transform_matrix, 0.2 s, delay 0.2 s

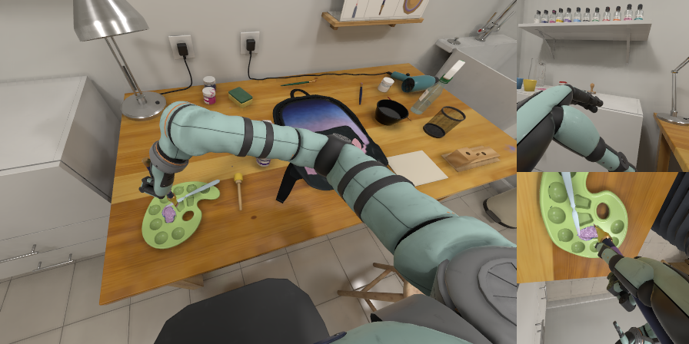R 447 147 158, 39 86 -33, -63 -1 -78, 0, tips 59 77 67, 19 41 53, 4 38 45. L 341 450 119, 74 -52 -43, -67 -62 -41, 81, tips 13 10 103, 18 -89 104, 3 -89 105. Base. Head -17 44. Camera 182 -21 522, 52 -21 -83, -29 -96 7
right matrix: 0.674 -0.626 0.392 0.447 -0.511 -0.012 0.859 0.147 -0.534 -0.779 -0.328 0.158; gripper: 0.000; thumb: 0.059 0.077 0.067; index: 0.019 0.041 0.053; middle: 0.004 0.038 0.045
left matrix: 0.053 -0.673 0.738 0.341 -0.591 -0.617 -0.520 0.450 0.805 -0.408 -0.430 0.119; gripper: 0.081; thumb: 0.013 0.010 0.103; index: 0.018 -0.089 0.104; middle: 0.003 -0.089 0.105
base: 0.000 0.000 0.000
head: -0.297 0.768

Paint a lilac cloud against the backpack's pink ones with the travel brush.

right matrix: 0.592 -0.622 0.513 0.462 -0.604 0.079 0.793 0.049 -0.534 -0.779 -0.328 0.162; thumb: 0.054 0.080 0.067; index: 0.019 0.041 0.051
left matrix: 0.054 -0.673 0.738 0.341 -0.590 -0.617 -0.520 0.450 0.805 -0.408 -0.430 0.119
head: -0.299 0.768
